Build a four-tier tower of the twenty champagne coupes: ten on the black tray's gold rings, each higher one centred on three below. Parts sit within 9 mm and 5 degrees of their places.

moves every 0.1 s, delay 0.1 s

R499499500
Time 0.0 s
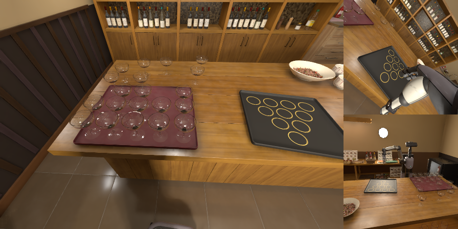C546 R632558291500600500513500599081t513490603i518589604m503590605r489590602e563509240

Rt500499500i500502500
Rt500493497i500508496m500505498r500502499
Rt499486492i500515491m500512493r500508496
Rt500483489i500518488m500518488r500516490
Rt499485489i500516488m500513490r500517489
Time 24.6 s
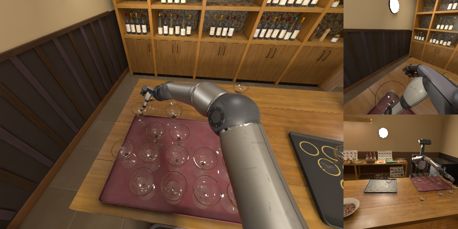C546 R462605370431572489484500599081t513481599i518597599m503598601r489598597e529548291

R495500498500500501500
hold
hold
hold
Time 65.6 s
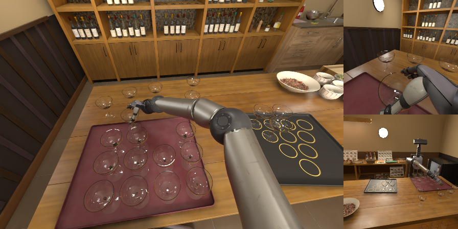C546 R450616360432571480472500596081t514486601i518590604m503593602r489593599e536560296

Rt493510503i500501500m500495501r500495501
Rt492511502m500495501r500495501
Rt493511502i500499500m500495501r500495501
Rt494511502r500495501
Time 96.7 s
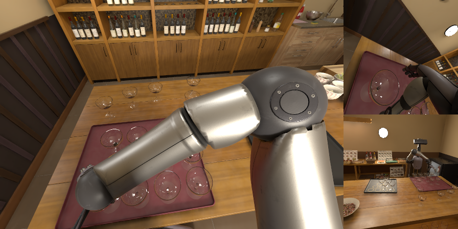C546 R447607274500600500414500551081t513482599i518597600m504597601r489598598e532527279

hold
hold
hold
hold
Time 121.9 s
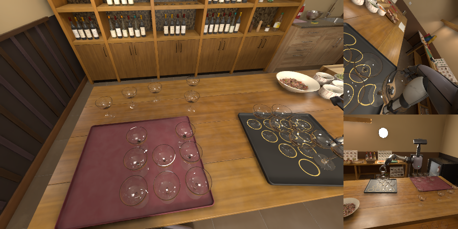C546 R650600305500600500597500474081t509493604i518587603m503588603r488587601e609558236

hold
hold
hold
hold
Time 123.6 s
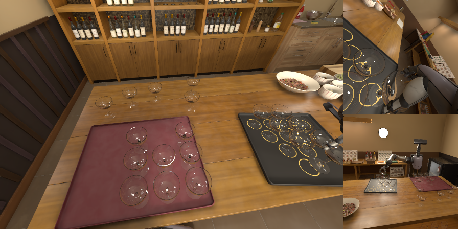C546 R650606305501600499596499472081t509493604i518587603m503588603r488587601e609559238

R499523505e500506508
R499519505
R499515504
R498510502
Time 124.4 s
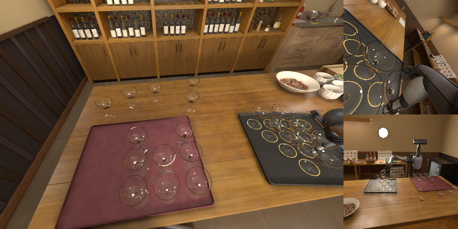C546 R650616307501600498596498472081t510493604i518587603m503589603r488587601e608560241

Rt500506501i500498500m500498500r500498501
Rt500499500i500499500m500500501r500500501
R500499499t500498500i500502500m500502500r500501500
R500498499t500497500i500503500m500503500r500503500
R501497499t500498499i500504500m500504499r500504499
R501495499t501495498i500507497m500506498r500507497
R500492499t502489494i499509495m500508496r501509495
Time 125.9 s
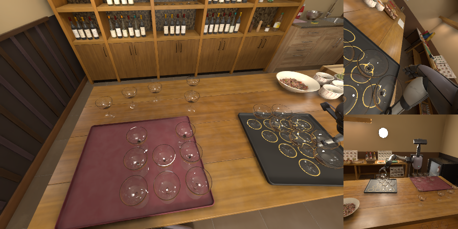C546 R651606307500600500596500472081t512481599i518597599m503598600r489598597e608558240

hold
hold
hold
B500500503
B500501512
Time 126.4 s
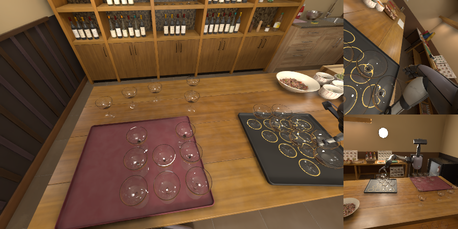C546 R651605307500600500596500472081t513481599i518597599m503598600r489598597e608558240

B500502525
B500503538
B500504550
B500505561
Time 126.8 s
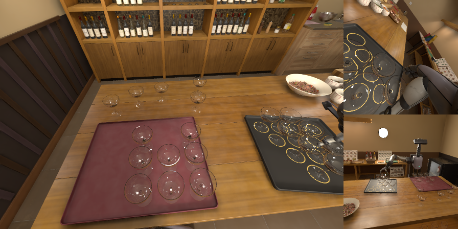C546 R651605307500600500596500472081t513481599i518597599m503598600r489598597e607558242

B500505570
B500506576
B501506580
B501506581
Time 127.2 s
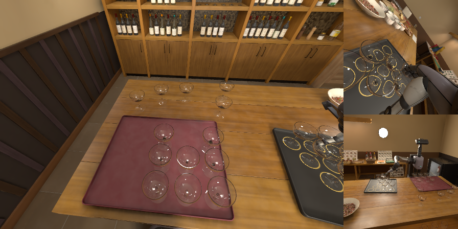C546 R651605307500600500596500472081t513481599i518597599m503598600r489598597e608558240

B500506580
B500506576
B500506570
B500505562
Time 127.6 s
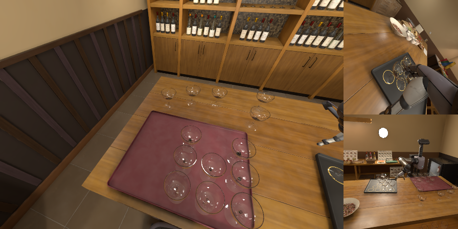C546 R651605307500600500596500472081t513481599i518597599m503598600r489598597e607558242

B500504552
B500503540
B500502526
B500501513
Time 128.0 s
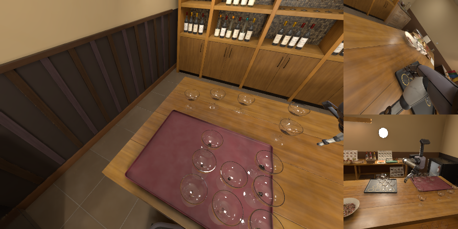C546 R651605307500600500596500472081t513481599i518597599m503598600r489598597e608558239

R499499499 B501500509
B501501515
B501502528
B502503542
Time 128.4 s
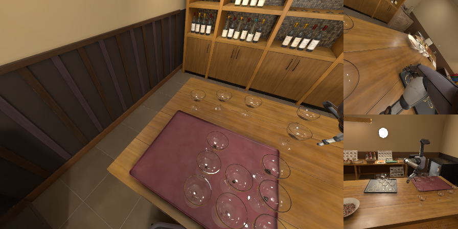C546 R651605307500600500596500472081t513481599i518597599m503598600r489598597e608558240

B503503555
B504503564
B504504572
B504505577
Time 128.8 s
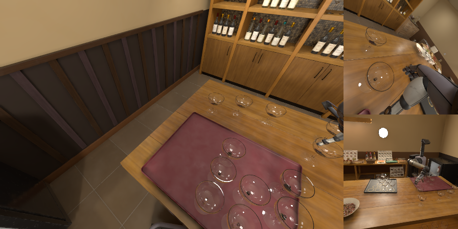C546 R651605307500600500596500472081t513481599i518597599m503598600r489598597e608558240

B503505580
B504505580
B504505578
B504505573
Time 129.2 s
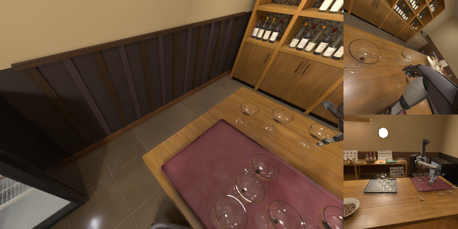C546 R651605307500600500596500472081t513481599i518597599m503598600r489598597e608558240

B503504566
B503503557
B502502546
B502502532
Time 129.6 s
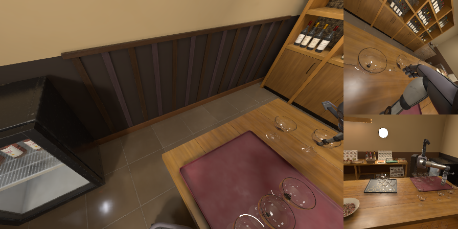C546 R651605307500600500596500472081t513481599i518597599m503598600r489598597e608558239

B501501518
hold
hold
hold
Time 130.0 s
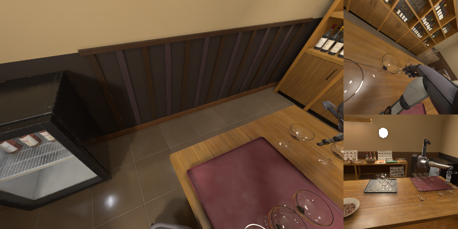C546 R651605307500600500596500472081t513481599i518597599m503598600r489598597e608558239

hold
hold
R504498502500499500500
R511498503500497500500
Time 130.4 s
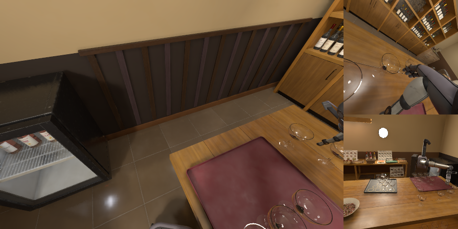C546 R651605307500600500596500472081t513481599i518597599m503598600r489598597e608558240

R520497506500491500500
R527498508500485500500
R531500510500481500500
R533502510500479500500
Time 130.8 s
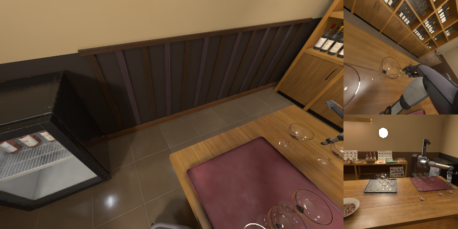C546 R657605309500600500598500482081t513481599i518597599m503598600r489598597e608558242

R534506510500478499500
R533508510500478499500
R529509509501481499500
R524508507501484499500
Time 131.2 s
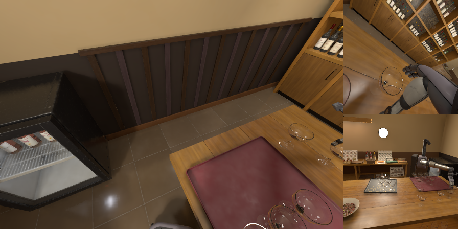C546 R668607312499600499600501505081t513481599i518597599m503598600r489598597e607559245

R515505505501489499500
R508502502
hold
hold
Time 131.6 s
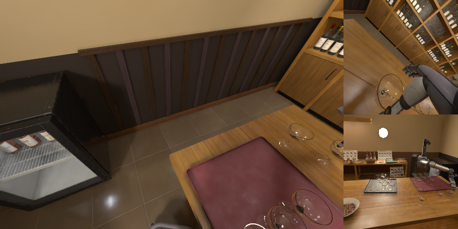C546 R673609314500600500599500517081t513481599i518597599m503598600r489598597e607560247

hold
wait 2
R498502499
R498507499
R498514499
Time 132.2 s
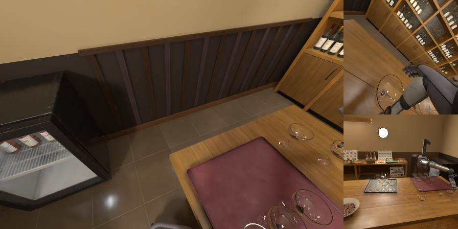C546 R673609314500600500599500517081t513481599i518597599m503598600r489598597e607560247

R499520499
R499520500
R499517500
hold
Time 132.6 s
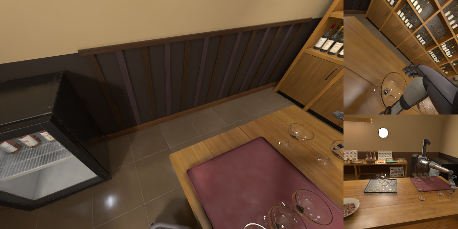C546 R673615314500600500599500517081t513481599i518597599m503598600r489598597e607562247

hold
R498501499
hold
hold
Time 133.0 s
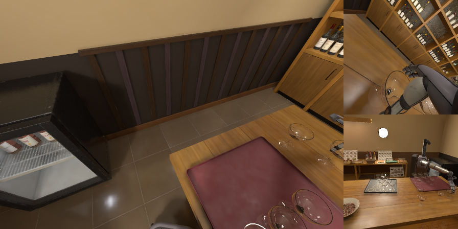C546 R673617314500600500599500517081t513481599i518597599m503598600r489598597e607562247

hold
R499499500t501503502i501496502m500495502r500495502
Rt500508503i501495502m500495501r499495502
Rt498505502i501495502m500495501r499495502
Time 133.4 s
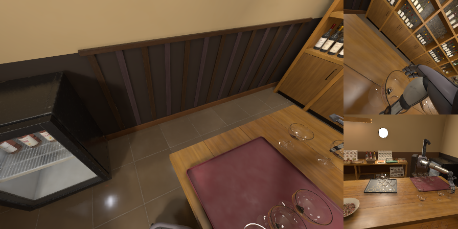C546 R673617314500600500599500517081t513482600i518596600m503596601r489596598e607562247

Rt496509503i500495502m500495501r499495502
Rt496510503i500495502m500495501r500495502
Rt497510503i500495502m500495501r500495501
Rt498510503i500495502m500495501r501495501
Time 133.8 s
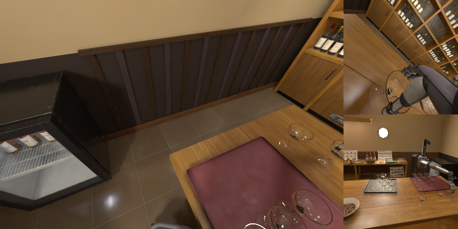C546 R673617314500600500599500517081t509492604i519589603m503590603r488589601e607562247

Rt498510502i499495501m500495500r501495501
Rt498512502i499495501r501495501
Rt498513502r501495501
Rt499513502m500496501
Rt500512502
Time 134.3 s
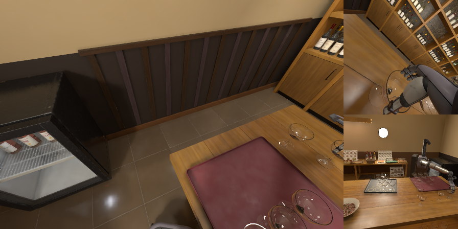C546 R673617314500600500599500517081t508493604i518588603m503589602r489587601e607562247

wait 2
R499492499
R499483499
R499467500
R498451500
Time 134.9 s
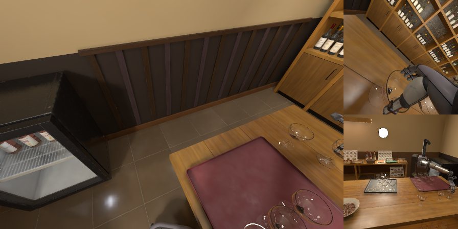C546 R673615314500600500599500517081t508493604i518588603m503589603r489587601e607562247

R498438500e496484502
R498430499e494482506
R498429499
R498431499
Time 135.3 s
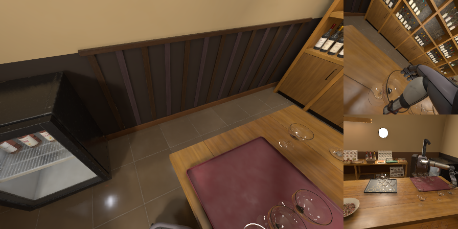C546 R673597314500600500599500517081t508493604i518588603m503589603r489587601e606557247

R498442500
R498455500
R498472500
R498486499
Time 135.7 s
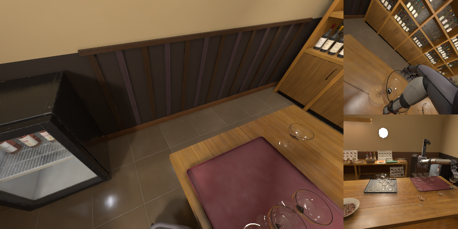C546 R673578314500600500599500517081t508493604i518588603m503589603r489587601e602550253

hold
hold
hold
hold
B499499497
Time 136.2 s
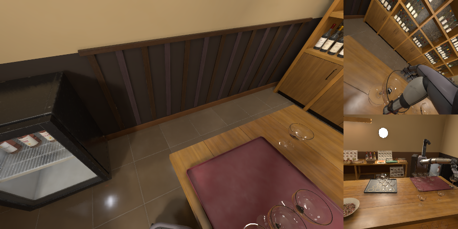C546 R673577314500600500599500517081t508493604i518588603m503589603r489587601e601550253

B495497487
B489493472
B482489457
B476486444
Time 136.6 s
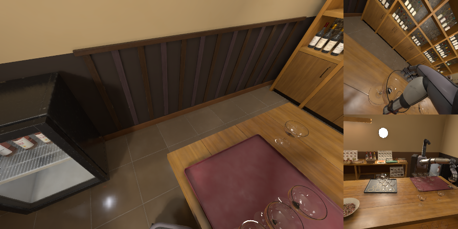C546 R673577314500600500599500517081t508493604i518588603m503589603r489587601e603550249

B472484434
B470482427
B469482423
B468482423
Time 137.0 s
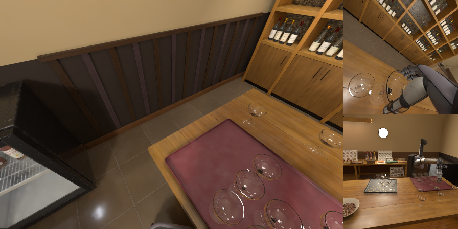C546 R673577314500600500599500517081t508493604i518588603m503589603r489587601e601550253

B470483426
B473484433
B477486443
B482489456
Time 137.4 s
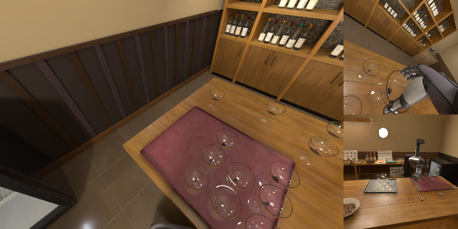C546 R673577314500600500599500517081t508493604i518588603m503589603r489587601e601550254

B488492470
B494496485
B497497490
B496493483
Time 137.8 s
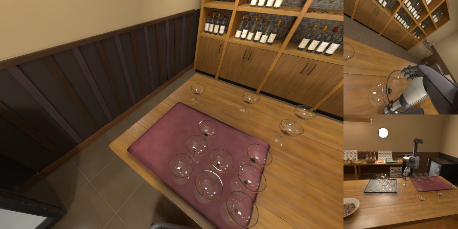C546 R673577314500600501599500517081t508493604i518588603m503589603r489587601e601550253

B493486467
B489480453
B486475440
B483471431
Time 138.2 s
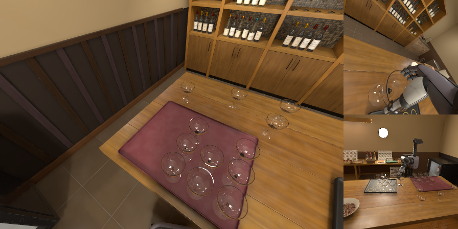C546 R674577314500600500599500517081t508493604i518588603m503589603r489587601e604550249

B481469425
B481469423
B481470424
B483471428
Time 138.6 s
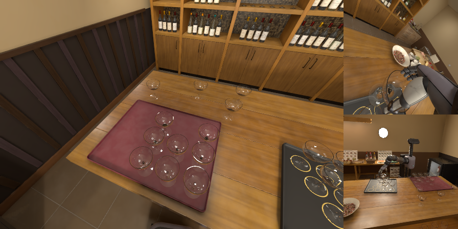C546 R673578314500600500599500517081t508493604i518588603m503589603r489587601e601550253

B485474436
B488478447
B490484461
B494490476
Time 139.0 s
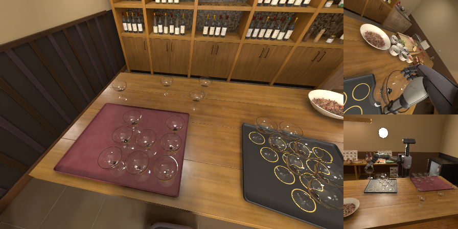C546 R673578314500600500599500517081t508493604i518588603m503589603r489587601e601550254

hold
hold
R497499502
hold
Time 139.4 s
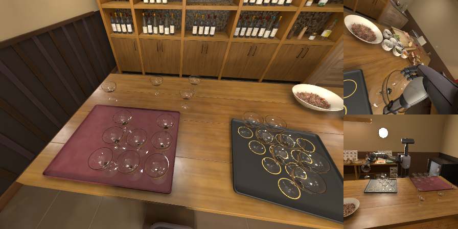C546 R673577314500600500599500517081t508493604i518588603m503589603r489587601e601550253

hold
hold
hold
hold
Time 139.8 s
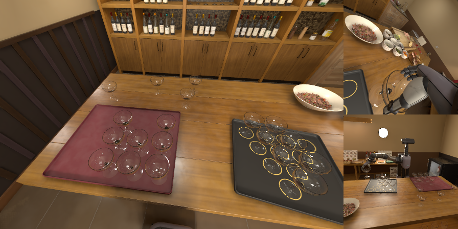C546 R673577314500600500599500517081t508493604i518588603m503589603r489587601e601550253

R494503501500502500500
R490507501500505500500
R485512502500511500500
R482515503500517500500
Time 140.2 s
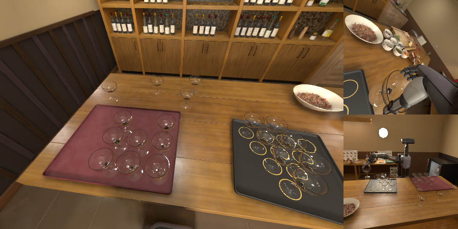C546 R672578314500600500599500515081t508493604i518588603m503589603r489587601e602550253

R480517503500521500500
R480517504500523500500
R481518504500523500500
R481518504500524500500
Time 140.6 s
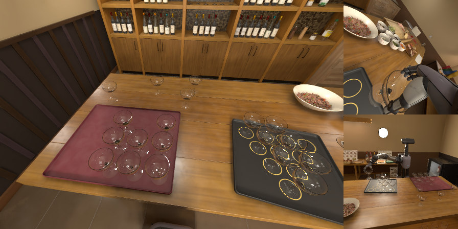C546 R667584316500600500600500496081t508493604i518588603m503589603r489587601e602550253

R482519504500524500500
R482520503499524500500
R483520503499524500500
R483520503500524500500
